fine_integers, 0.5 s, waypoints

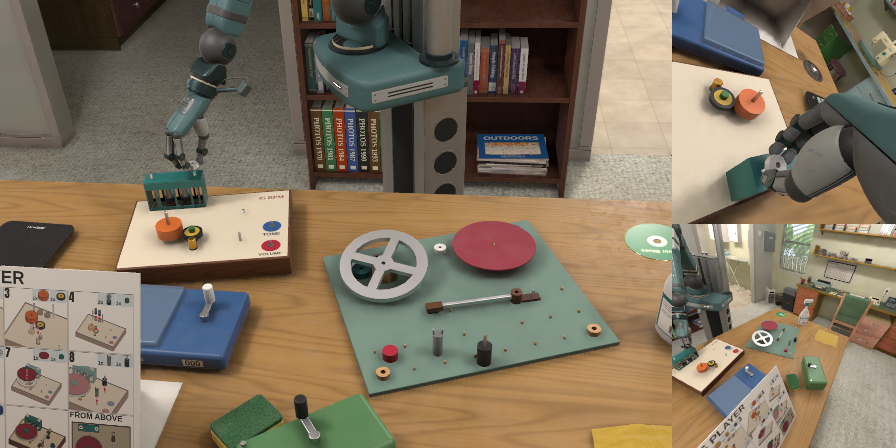R 509 194 147, 0 0 -100, 93 37 0, 16, tips 16 31 124, 23 61 125, 6 62 125. Base. Camera 680 1598 924, -26 -78 -57, -93 36 -6
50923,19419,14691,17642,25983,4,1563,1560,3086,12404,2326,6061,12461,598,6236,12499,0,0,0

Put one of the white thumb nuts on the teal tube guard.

50922,19434,13578,17630,25999,27,68,1598,4061,12144,2260,5656,12328,580,5736,12300,-1,0,4
